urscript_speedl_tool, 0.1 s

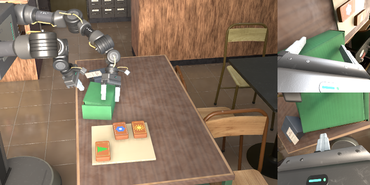R -284 852 1506, 34 88 34, -6 37 -93, 0. L -138 894 1474, -4 81 -58, -49 -52 -70, 110. Base. Camera 1824, 0 50 86, 100 0 0

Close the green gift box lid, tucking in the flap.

speedl(in_tool([-0.048, 0.044, -0.062, 0.00, 0.00, 0.00]), a=5) # right
rq_move(255) # right
speedl(in_tool([-0.007, -0.011, 0.019, 0.00, 0.00, 0.00]), a=5) # left
rq_move(1) # left
set_base([0.000, 0.000, 0.00])
